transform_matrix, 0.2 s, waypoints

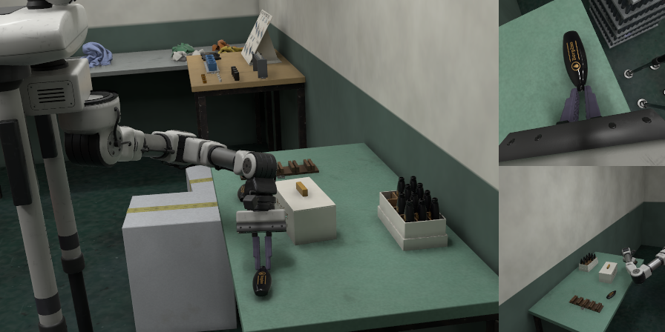R 588 -132 22, -8 -49 -87, -99 17 0, 12. Base. Camera 444 -1429 708, 9 94 -33, 99 -12 -6
matrix: -0.144 -0.986 -0.081 0.588 -0.857 0.165 -0.489 -0.132 0.496 -0.001 -0.869 0.022; gripper: 0.012
base: 0.000 0.000 0.000

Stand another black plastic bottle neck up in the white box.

matrix: -0.195 -0.979 -0.060 0.598 -0.856 0.200 -0.478 -0.128 0.480 -0.041 -0.877 0.048; gripper: 0.000
